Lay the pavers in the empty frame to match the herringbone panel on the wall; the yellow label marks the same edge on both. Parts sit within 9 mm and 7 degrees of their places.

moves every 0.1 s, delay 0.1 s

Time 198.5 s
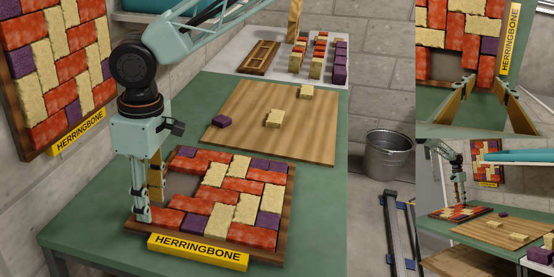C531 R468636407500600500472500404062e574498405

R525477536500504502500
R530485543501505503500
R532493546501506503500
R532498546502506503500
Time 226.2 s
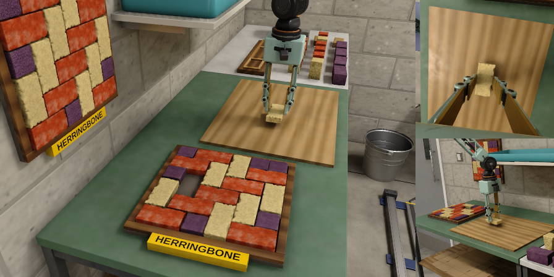C531 R561634529499600500406499533051e626468473

R479483455
R475493450
R474497450499499500500
R472500450
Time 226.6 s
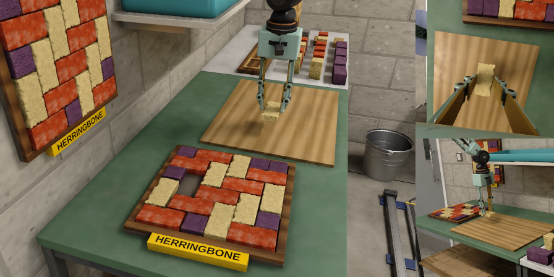C531 R553626513500600502405500532051e624463461

R471500451498499501500
R469499452498499501500
R468500452
R467500453
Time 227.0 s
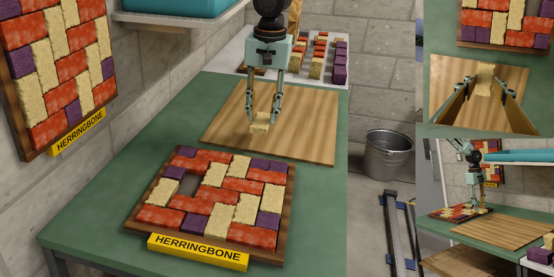C531 R541626493500600501405500531051e618463450

R466500454499499501500
R464499455
R463500456499499501500
R463500458499499501500
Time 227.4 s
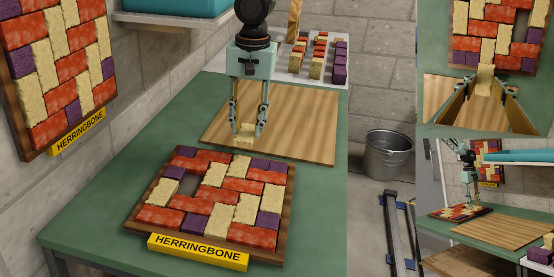C531 R527626473501600501405500530051e610465440

R462500458
R460500459498499501500
R459501460
R458502461499499502500
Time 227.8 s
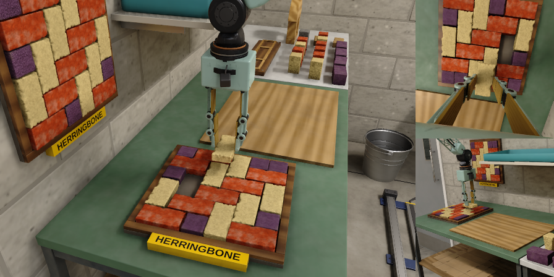C531 R512626456501600501404501529051e601470431

R458504463500499502500
R464509468
R470514476499499502500
R481516484
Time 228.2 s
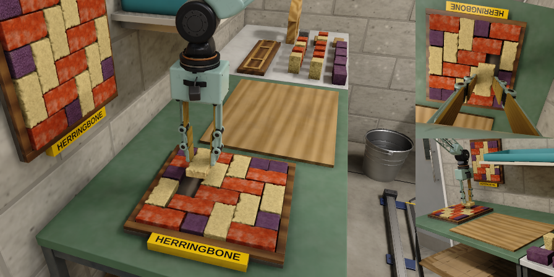C531 R495628441502600501404501528051e591478423

R489513492
R496508498
R499504501
hold
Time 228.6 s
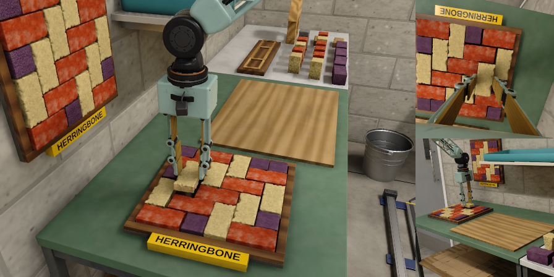C531 R489634436500600500404500527051e586483421

hold
hold
hold
R500501500
R500502500500500499500
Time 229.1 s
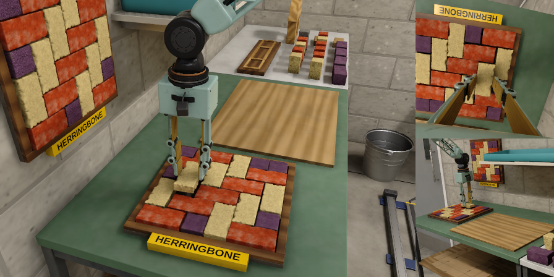C531 R490634436500600500404500527051e586483421

R500504500
R500505500
R500505500
R500505500
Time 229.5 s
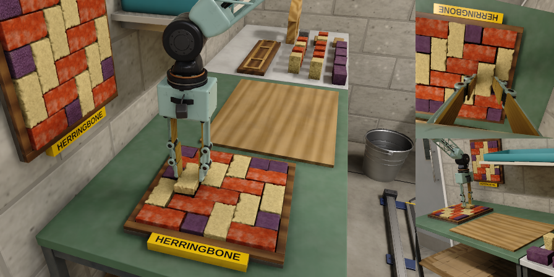C531 R490636436501600500404501527051e585484421

R500505500
R500506500
R500505500
R500504500
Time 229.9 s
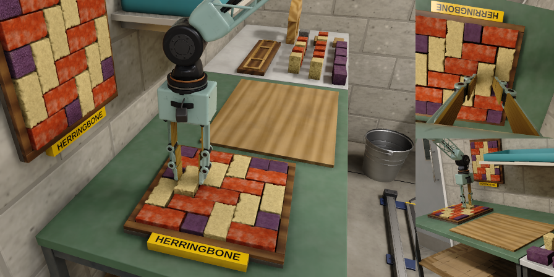C531 R489638436501600500404501527051e584486421

R500503499
R500503499
hold
R500499500
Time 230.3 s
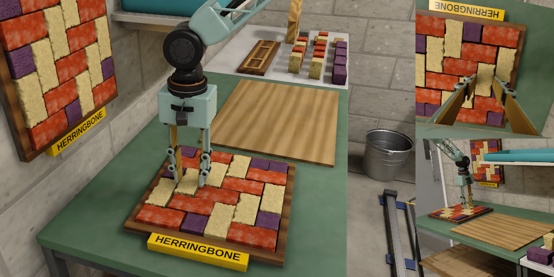C531 R489640436500600500404500527051e584486421

hold
hold
hold
hold
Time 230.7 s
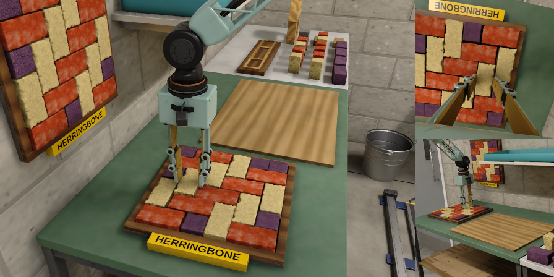C531 R489640436500600500404500527051e584486421

hold
R500500500500500500510
R500500500500500500509
hold
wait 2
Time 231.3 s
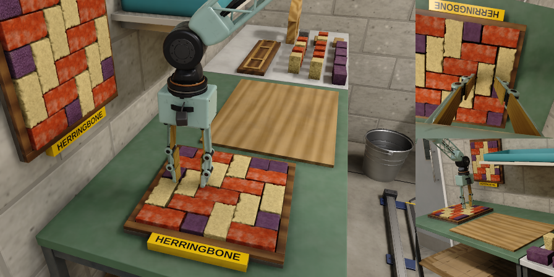C531 R489640436500600500404500527062e584486421

R500492500
R501480500500500500519
R501466500
R502459500500500500540
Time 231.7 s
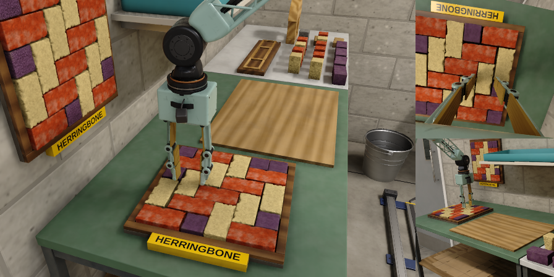C531 R489636436500600500404500527061e585485421

R505454499
R510453498
R514456498
R516461498
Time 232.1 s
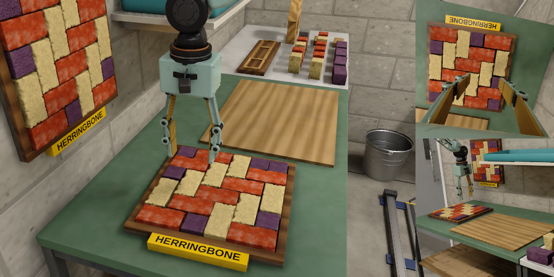C531 R492618436500600500404500527098e593475420

R515471498
R513481497
R507492498
R503497499
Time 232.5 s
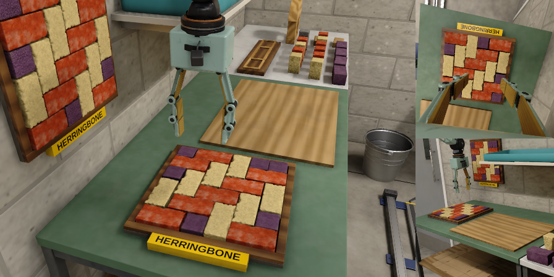C531 R498606435499600500404499527101e602467418

hold
hold
hold
hold
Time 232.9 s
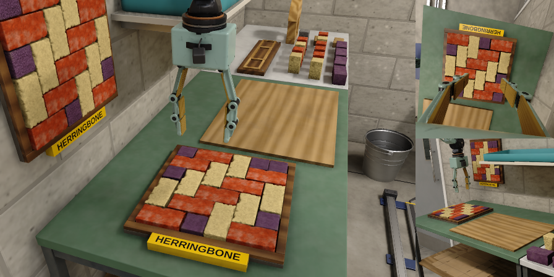C531 R499605435500600500404500527101e603467418

hold
hold
hold
hold
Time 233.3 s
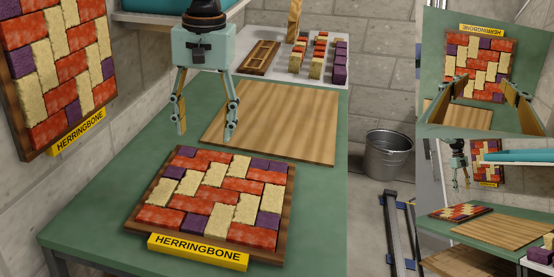C531 R498605435500600500404500527101e602467418

hold
hold
hold
hold
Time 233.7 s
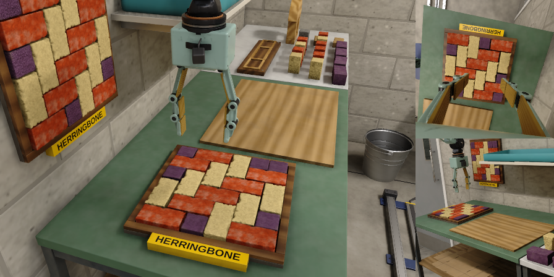C531 R498605435500600500404500527101e602467418

done
